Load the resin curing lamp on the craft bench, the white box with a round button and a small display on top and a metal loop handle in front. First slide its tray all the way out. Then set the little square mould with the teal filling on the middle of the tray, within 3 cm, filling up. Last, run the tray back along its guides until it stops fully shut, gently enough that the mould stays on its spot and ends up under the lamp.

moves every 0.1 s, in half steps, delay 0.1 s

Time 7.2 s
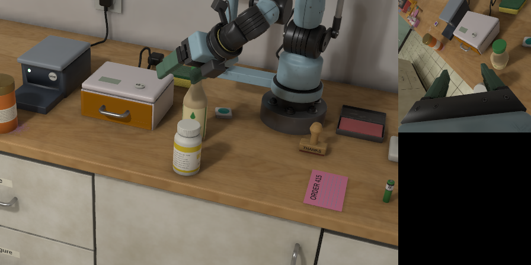C531 R491643538442571541580538547074

R464524515449558518500
R464524515451560518500
R464524515453562517500
R464524515451564516500
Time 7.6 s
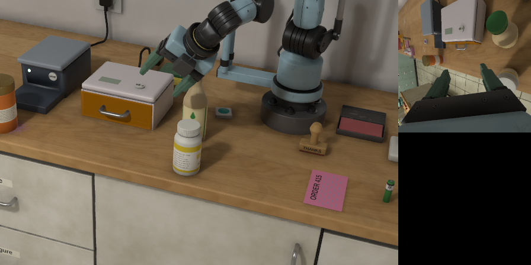C531 R484648541449578537582557493071

R464524517453564514500
R464526517456566514500
R463526516459566514500
R461526517459568514500
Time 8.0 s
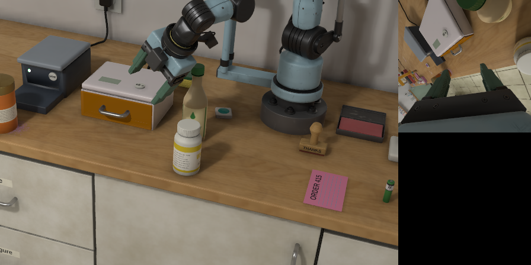C531 R476654544457584532560553440071

R460528519459570512500
R460528519460570510500
R456532520463572510500
R451536521464572509500
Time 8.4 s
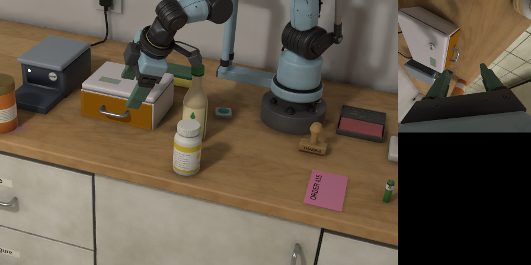C531 R468660548464589527516534407071

R447540523470564506500
R444546522477552505500
R454544518484532504500
R470534512
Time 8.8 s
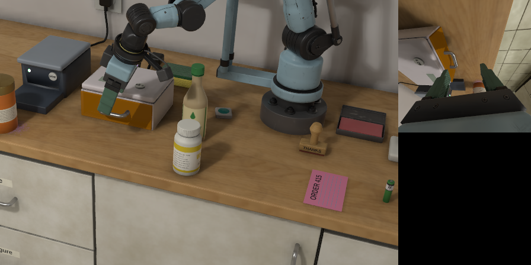C531 R457669553471593523475515405071

R487520507
hold
R499502501
hold
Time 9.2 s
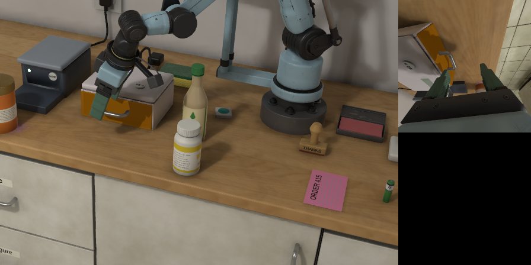C531 R454672554471593522472513405071

hold
R501510504
R503522509500502500500
R501534510
R500538508
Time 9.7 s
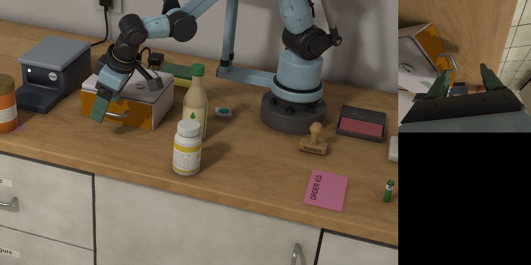C531 R454675555471593522472513405071

R501538507
R501532504
R500524497
R496516487
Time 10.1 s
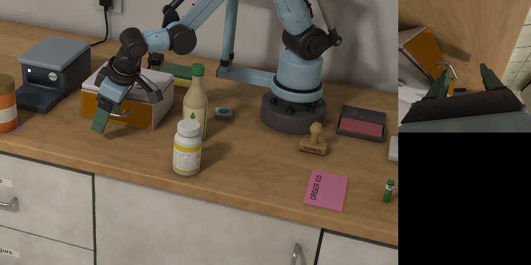C531 R454683556471593522471513405071

R492508471
R487504454
R483502439
R479502429
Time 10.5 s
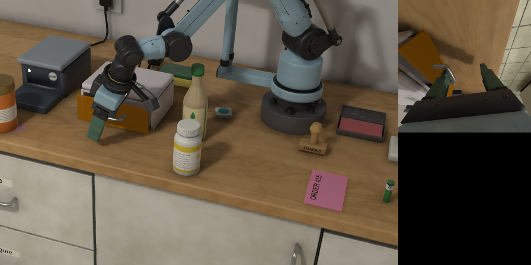C531 R452684550471593522471514405071

R479500429
R479500434
R485500449
R487500460
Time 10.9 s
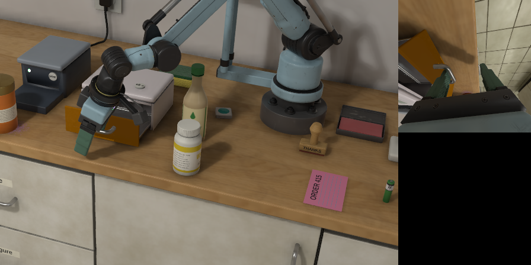C531 R448684536471593522471514405071

R491500470
R494500479
R495502486
R496502487
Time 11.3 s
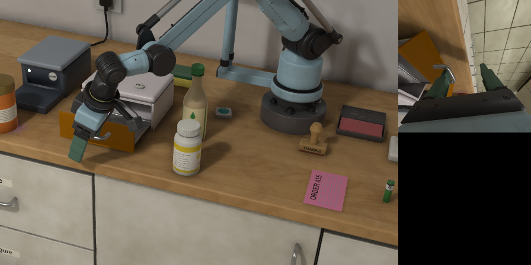C531 R446684530471593522471514405071

hold
hold
R500500497499500501497
R500500497499500501497
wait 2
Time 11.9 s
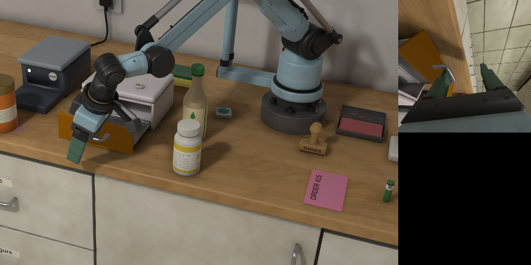C531 R446684529471593522471514405071

hold
hold
hold
R500492500
R500482503
